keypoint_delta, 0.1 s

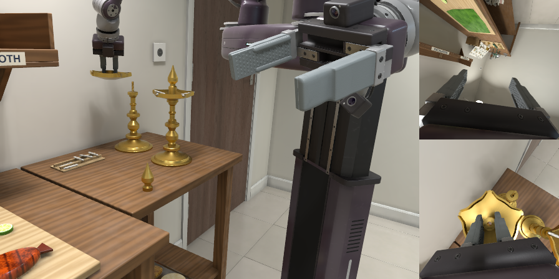R -334 109 1158, -12 89 44, 97 2 23, 26. L 59 27 318, -86 31 -41, 47 13 -88, 94. Base. Camera 403, 1 28 96, 100 -5 0

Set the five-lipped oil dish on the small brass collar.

R521500525522498509472497498 L501500500499500500499500500 B500500500
